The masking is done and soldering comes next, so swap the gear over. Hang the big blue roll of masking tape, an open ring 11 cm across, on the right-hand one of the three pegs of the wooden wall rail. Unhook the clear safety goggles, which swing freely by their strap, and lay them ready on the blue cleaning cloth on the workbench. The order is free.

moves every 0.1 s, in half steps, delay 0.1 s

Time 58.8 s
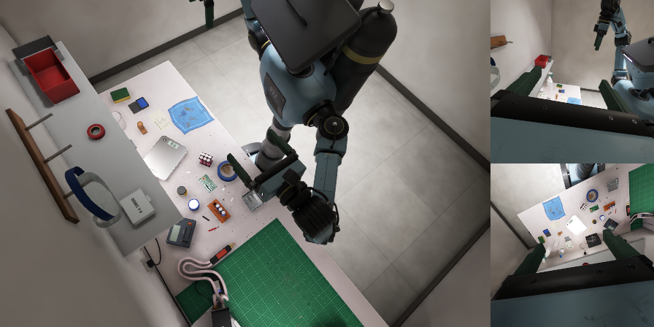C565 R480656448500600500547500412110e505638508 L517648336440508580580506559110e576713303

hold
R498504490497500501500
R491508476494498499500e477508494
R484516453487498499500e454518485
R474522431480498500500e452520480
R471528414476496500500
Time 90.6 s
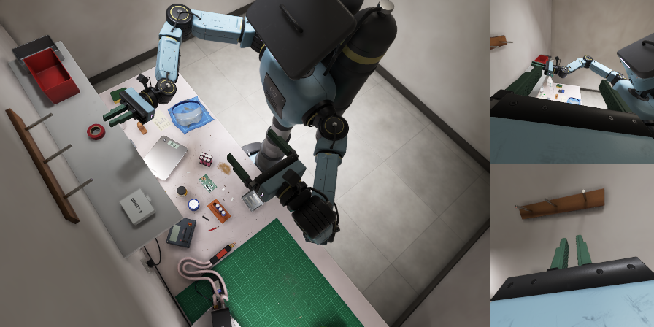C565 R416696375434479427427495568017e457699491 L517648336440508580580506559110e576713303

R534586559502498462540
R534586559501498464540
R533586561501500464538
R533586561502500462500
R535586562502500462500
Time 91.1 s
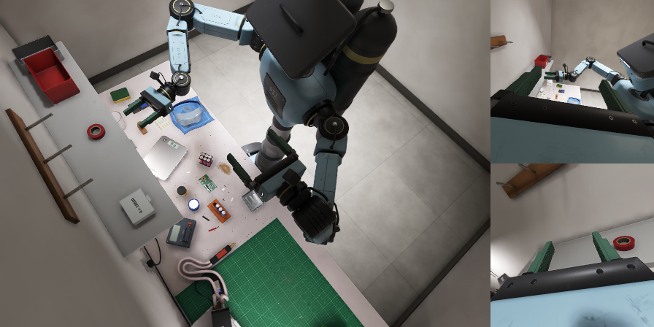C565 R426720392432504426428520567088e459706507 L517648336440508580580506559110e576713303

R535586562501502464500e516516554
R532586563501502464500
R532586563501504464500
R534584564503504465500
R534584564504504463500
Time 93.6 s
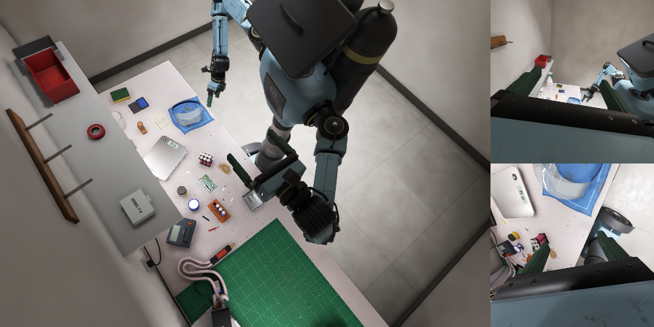C565 R490820488487595472542530585090e497715557 L517648336440508580580506559110e576713303

R570542572516516475500
R564538566512514477500
R555532554510512481500
R542522541509510487500
R527514526507506490500
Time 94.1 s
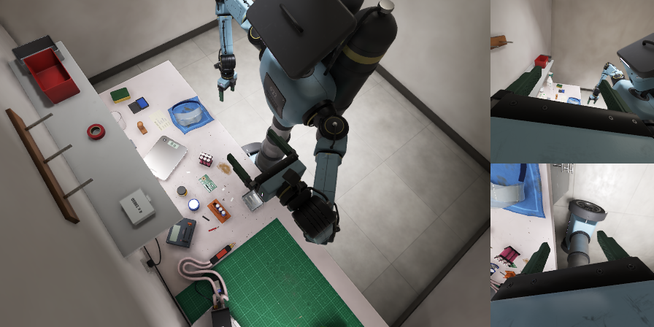C565 R507830506504599485558510581090e499715558 L517648336440508580580506559110e576713303

R511508513503502495500
R504502502
hold
hold
R512500507500504500500
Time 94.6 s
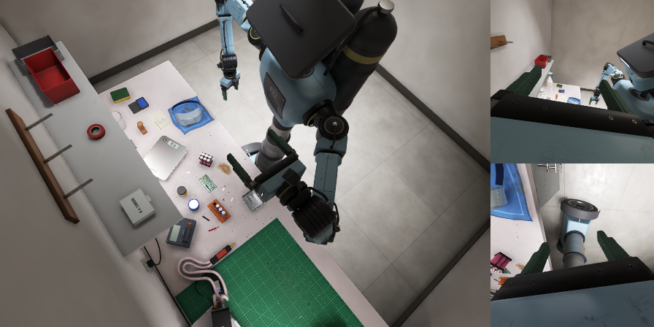C565 R510831508507599487560506580090e499716558 L517648336440508580580506559110e576713303

R530500516500508500500
R550500525500512500500
R569502533500518500500
R583502540500522500500
R591500542501524498500
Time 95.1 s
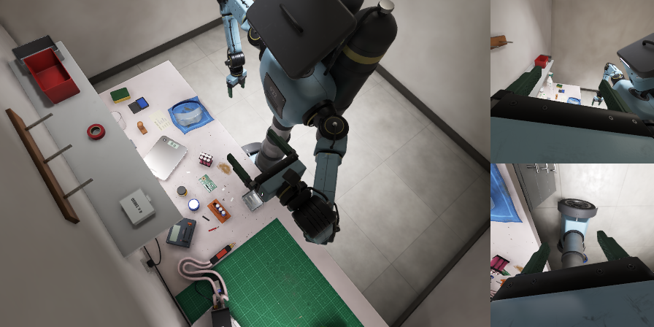C565 R522831515505599486568507573090e501715559 L517648336440508580580506559110e576713303

R593500543503524499500
R590502544502524501500e495532493
R584500538500522500500e506536497
R572500532498518499500e512530502
R558500527500516500500e513530500
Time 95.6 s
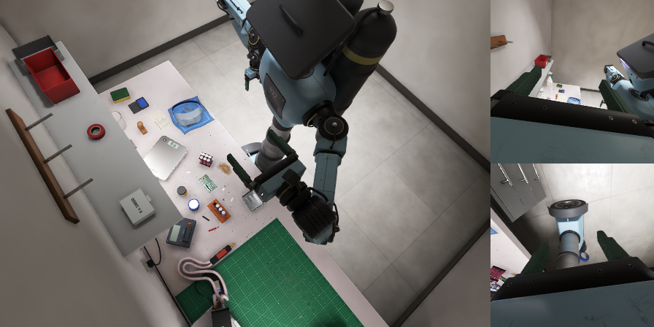C565 R545831525502599486582507557090e501722558 L517648336440508580580506559110e576713303

R540500519500510500500e511520501
R516500509
hold
R502500501
hold
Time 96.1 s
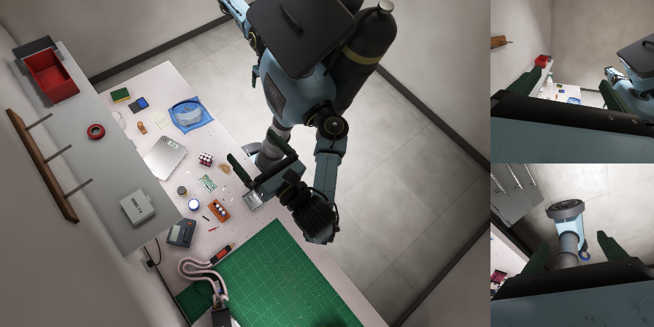C565 R552831529501599485585507552090e502725558 L517648336440508580580506559110e576713303

L499500502
R500500500 L490502510505502498500
L478508520511504497500
L461514531518506496500
L448518542525508495500
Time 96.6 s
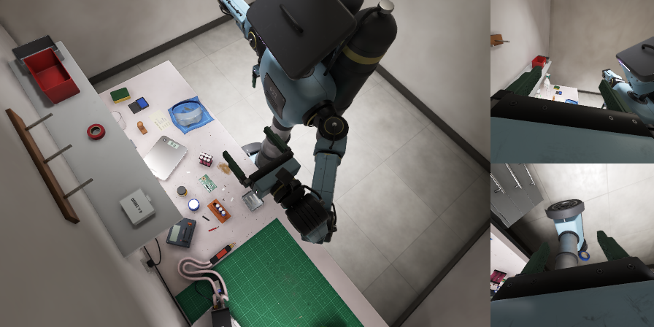C565 R552831529501599485585507552090e502725558 L512650341443503582582500557110e574717304

L438526553531508494500
L435534558533508493500
L436546556536506492500
L438556551537502490500
L444566545533498488500
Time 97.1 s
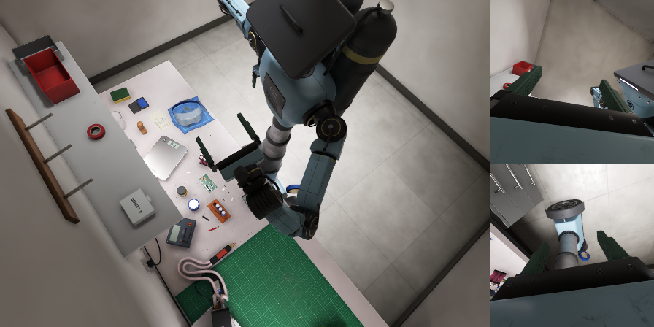C565 R552831529501599485585507552090e502725558 L495661355447480582584477549110e566734310

L450578541532494488500
L460588533528490486500
L471596525525486484500
L482602513520484484500
L493606505516482483500
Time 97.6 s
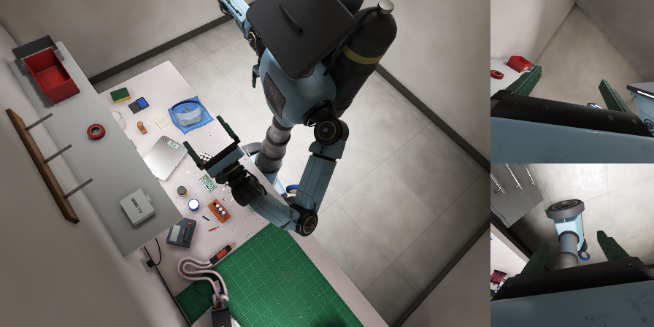C565 R552831529501599485585507552090e502725558 L485685363436468569575454548110e575753316

L501610498512478482500e584542513
L508608493509476482500
L518606487506478480500
L524606486504478480500
L527606487501478480500
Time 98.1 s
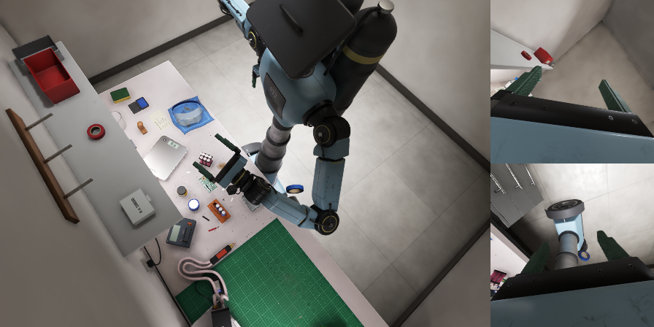C565 R552831529501599485585507552090e502725558 L488714361417476551553437557110e600759318

L533604490499482481500
L539602496494486481500
L542600502493488480500
L543590505494490481500e560472503
L540578506493492483500e555514532
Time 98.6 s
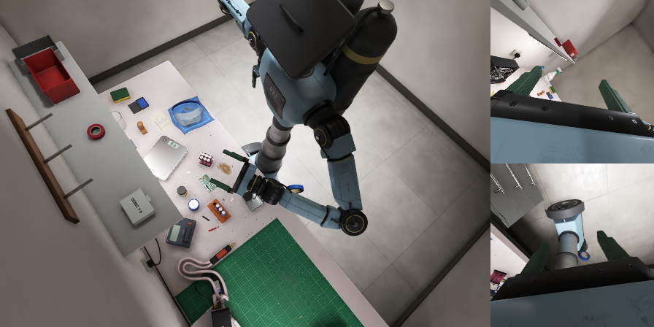C565 R552831529502599485585507552090e502725558 L499741361408493539533432565110e621750317

L542578511491494484500e554524543
L549584515490496481500e558516545
L554590518491498479500e559508543
L558594520488498480500e556498539
L560592523486498479460e553492537
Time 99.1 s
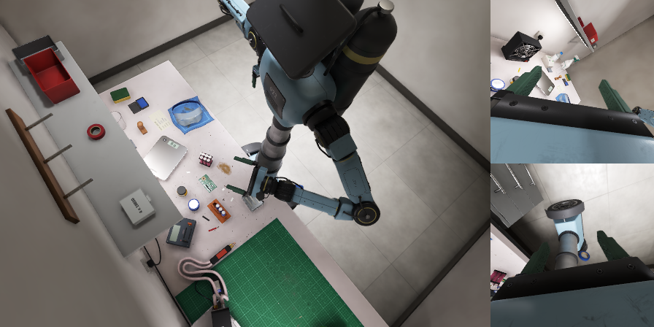C565 R552831529501599485585507552090e502725558 L512765364407512535519434573110e636753328

L562592524487500477460e551492536
L564590525487502477460e545492538
L564588528487502477472e544492540
L566588529487502477500e541492542
L566586529486504479500
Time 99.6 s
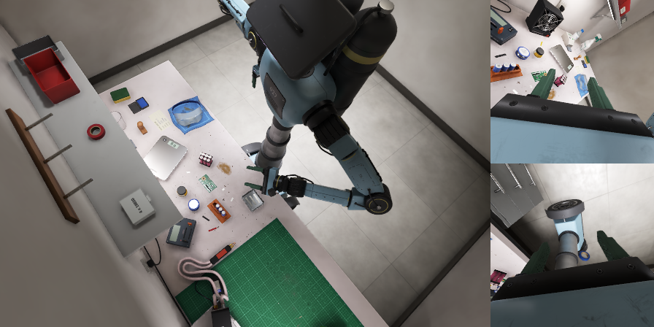C565 R552831529501599485585507552090e502725558 L530789371412536532506441581062e649751339

L567584532487504477500
L569584533486504476500
L569584533486504476500
L571584533486506476500
L571580533487506477500e523498546
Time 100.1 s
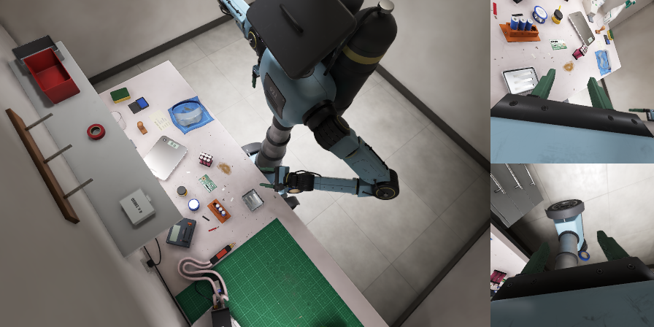C565 R552831529501599485585507552090e502725558 L548812380424558529498452588062e658750354

L572580534488506475500e521498550
L572580534486506475500e519500558
L572578534486506476500e516502563
L574578535486506476500e513504564
L574576535486506475500e510504578
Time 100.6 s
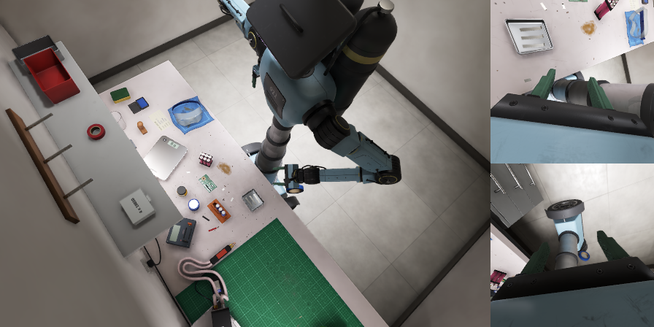C565 R552831529501599485585507552090e502725558 L568834389440576524493465593062e663750369

L574576535486506475500e506504594
L574576535486506475500e499504606
L575574538486506475500e490504615
L575572538486508475500e479504618
L577572539486508475500e468504619
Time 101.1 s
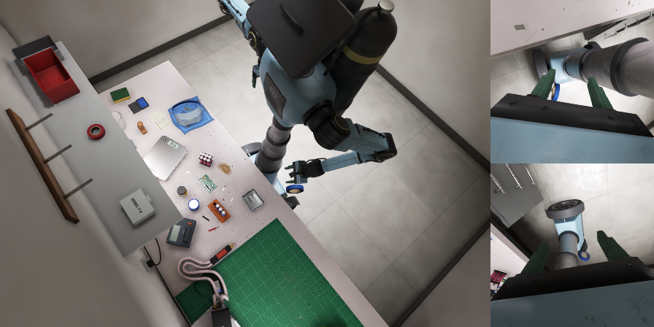C565 R552831529501599485585507552090e502725558 L589855399461591516492479598062e661751398

L576572536485506474500e457504613
L577572535485506474500e436508620
L569566533488506475500e419510620
L543538525492504485500e439506579
L515512510
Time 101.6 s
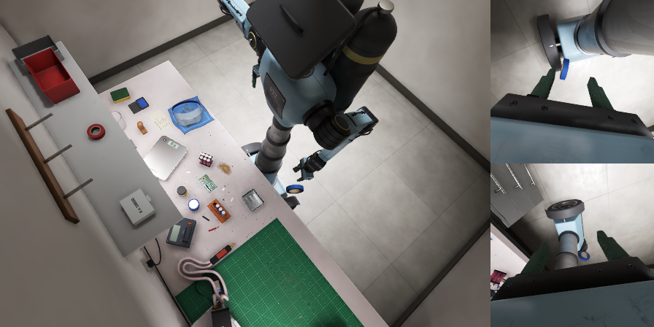C565 R552831529501599485585507552090e503725558 L607872408482598507495492600062e646753426

hold
hold
hold
hold
hold
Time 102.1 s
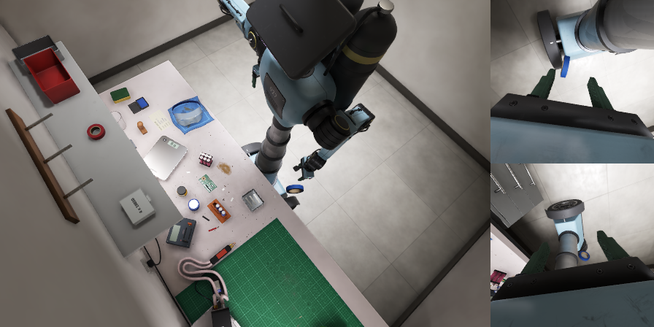C565 R552831529501599485585507552090e502725558 L607873408482598507495492600062e645753426

hold
L498500499
hold
hold
L509506500
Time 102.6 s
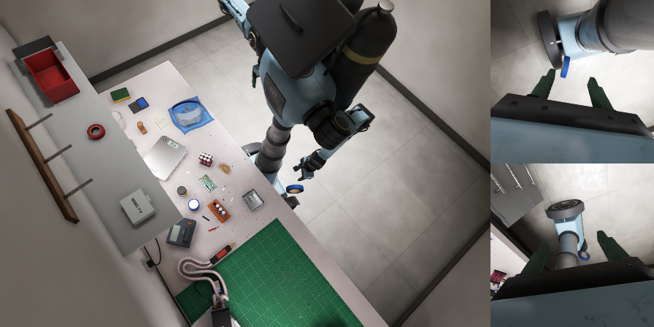C565 R552831529501599485585507552090e502725558 L607873408482598507495492600062e645753426

L521514502496500503500
L535522503494502503500
L545528506493502505500e513504480
L546530504493502508500e512508474
L544526503494502506500e514510469
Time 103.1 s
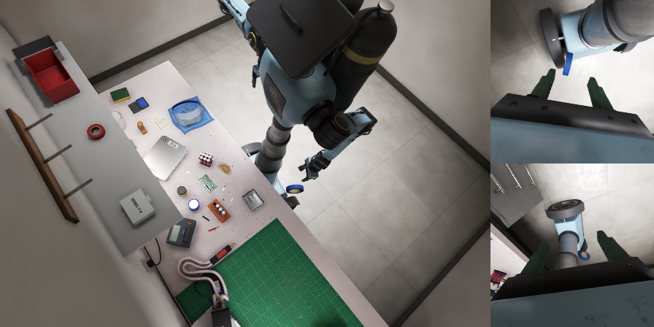C565 R552831529501599485585507552090e502725558 L616879409478598502496497600062e648754421

L535520503494502503500
L524514502
L512506502
hold
L500500500
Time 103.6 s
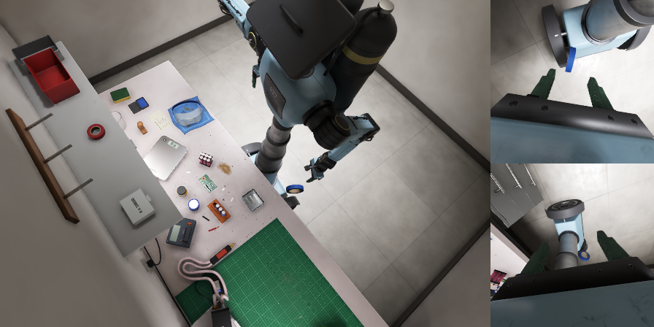C565 R552831529501599485585507552090e502725558 L621882410477597500497500600062e650756416

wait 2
R500506500 L500508500
R500518500e500518500 L500520500e500518500
R500532500e500532500 L498532499e501532503
R500542500e500542500 L498540499e500542500
R500550500e501548498 L500550500e498548492
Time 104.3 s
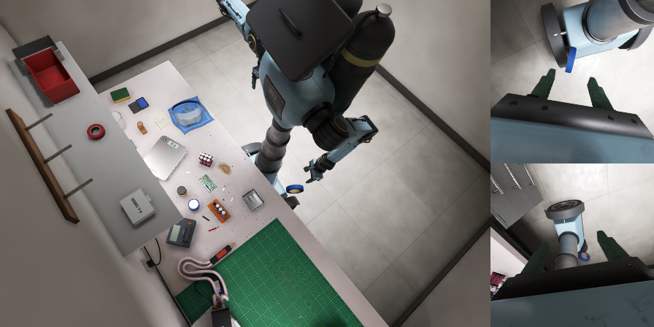C565 R552836529501599485585507552090e502731558 L621888410477597500497500600062e650762416

R501550498e501550498 L501550498e498550492
R500544500e500544500 L502544501e498542499
R499540502e500540500 L501538503e499538502
R500538500e500536500 L500536500e501536503
R500538500e500538500 L500538500e502538501
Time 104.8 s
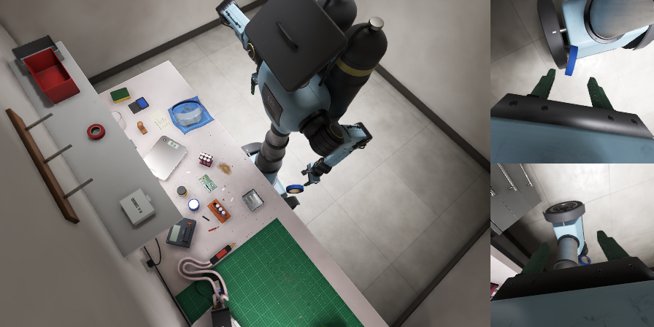C565 R552849529501599485585507552090e503744558 L621900410477597500497500600062e650774415

R500538500e500538500 L500540500e502540501
R500542500e500542500 L500542500e500542500
R500540500e500540500 L500540500e501540503
R500540500e500540500 L500540500e501540503
R500542500e500542500 L500542500e500542500
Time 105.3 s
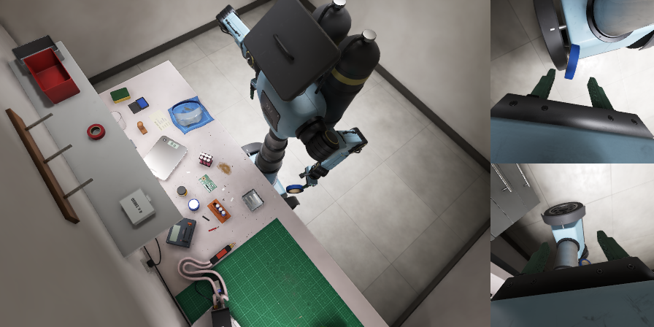C565 R552860529501599485585507552090e503755558 L621911410477597500497500600062e650786415

R500542500e500542500 L500542500e500540500
R500532500e499534502 L500534500e502534505
R500520500e499522502 L500520500e504522509
Le503508506
L500502500499500502500
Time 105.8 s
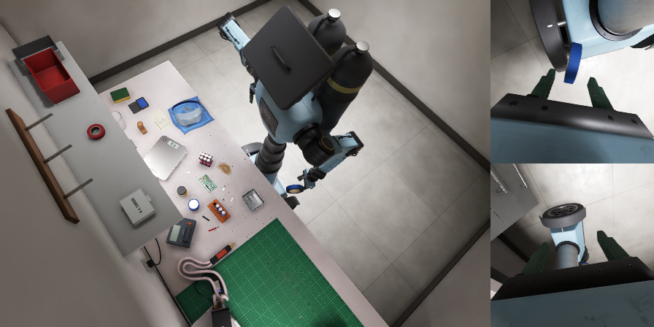C565 R552869529501599485585507552090e502762558 L621920410477597500497500600062e650793417

hold
hold
hold
L500516500
L498534499500502500494
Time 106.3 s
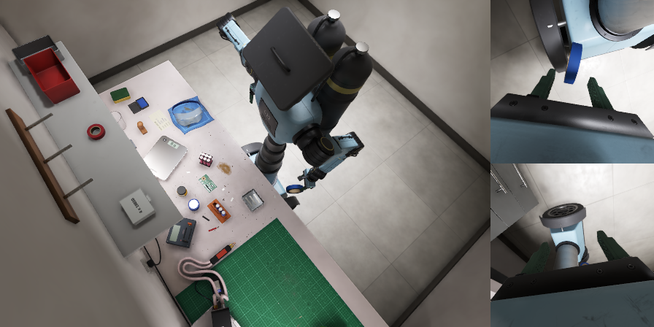C565 R552868529501599485585507552090e502762558 L621920410476597499497500600062e650794415

L496546498
L496550500500502500494
L496548500
L494542499501500498496
L492534498
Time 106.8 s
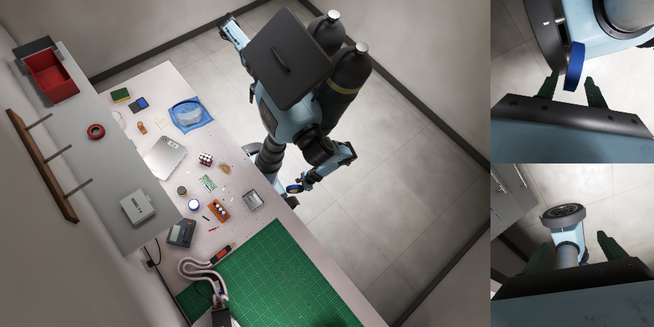C565 R552868529501599485585507552090e502762558 L620933410476597500498500600046e644806406

L494528499500500500500
L498516499
hold
hold
L499500502500500500494
